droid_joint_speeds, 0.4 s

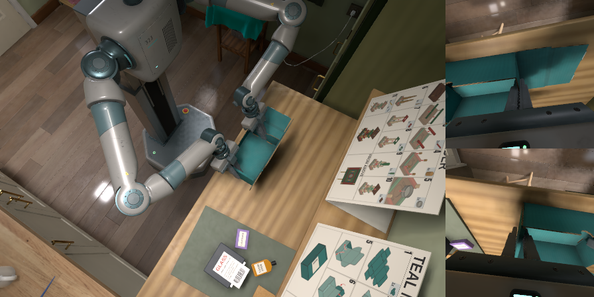R joints 70 45 -95 123 -141 79 -95, 589 -201 941, 47 -1 -88, 1 100 0, 16. L joints 89 15 -119 111 -132 70 -70, 601 18 934, 48 -1 -88, 2 100 0, 2. Torso joints 825. Base. Camera 707 -497 2053, -20 30 -93, 85 52 -1

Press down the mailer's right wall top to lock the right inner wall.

[0.00, 0.01, 0.00, 0.00, 0.00, -0.01, 0.00, 1.00, 0.00, 0.00, 0.00, 0.00, 0.00, 0.00, 0.00, 1.00, 0.000, 0.000, 0.000, 0.000]
